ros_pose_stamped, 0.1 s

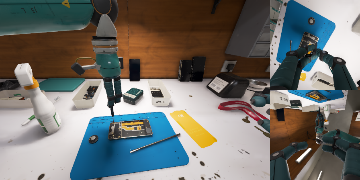R 338 -223 932, 50 87 0, -87 50 -1, 33, tips 0 -26 130, 12 25 131, -12 24 131. L 463 69 864, 0 0 -100, 88 48 0, 0, tips 0 9 145, 12 -7 147, -12 2 144. Base. Head -1 29. Camera 198 -1 1047, 88 -1 -48, -1 -100 0
right_pose: {position: {x: 0.3380, y: -0.2226, z: 0.9321}, orientation: {x: -0.356, y: 0.612, z: 0.352, w: 0.613}}
right_gripper: {position: 0.0334}
right_thumb: {thumb_x: 0.0000, thumb_y: -0.0260, thumb_z: 0.1297}
right_index: {index_x: 0.0115, index_y: 0.0247, index_z: 0.1311}
right_middle: {middle_x: -0.0115, middle_y: 0.0245, middle_z: 0.1307}
left_pose: {position: {x: 0.4628, y: 0.0686, z: 0.8641}, orientation: {x: -0.512, y: -0.859, z: -0.001, w: 0.003}}
left_gripper: {position: 0.0000}
left_thumb: {thumb_x: 0.0000, thumb_y: 0.0088, thumb_z: 0.1453}
left_index: {index_x: 0.0115, index_y: -0.0073, index_z: 0.1469}
left_middle: {middle_x: -0.0115, middle_y: 0.0023, middle_z: 0.1436}
base: {forward: 0.0000, left: 0.0000, turn_left: 0.000}
head: {pan: -0.010, tilt: 0.498}

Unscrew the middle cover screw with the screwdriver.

right_pose: {position: {x: 0.3383, y: -0.2223, z: 0.9320}, orientation: {x: -0.356, y: 0.612, z: 0.352, w: 0.613}}
right_gripper: {position: 0.0337}
right_thumb: {thumb_x: 0.0000, thumb_y: -0.0256, thumb_z: 0.1300}
right_index: {index_x: 0.0115, index_y: 0.0248, index_z: 0.1310}
right_middle: {middle_x: -0.0115, middle_y: 0.0249, middle_z: 0.1305}
left_pose: {position: {x: 0.4649, y: 0.0677, z: 0.8631}, orientation: {x: -0.379, y: -0.925, z: 0.000, w: 0.003}}
left_thumb: {thumb_x: 0.0000, thumb_y: -0.0023, thumb_z: 0.1402}
left_index: {index_x: 0.0115, index_y: 0.0099, index_z: 0.1387}
left_middle: {middle_x: -0.0115, middle_y: 0.0057, middle_z: 0.1420}
base: {forward: -0.0001, left: -0.0001, turn_left: 0.000}
head: {pan: -0.010, tilt: 0.495}
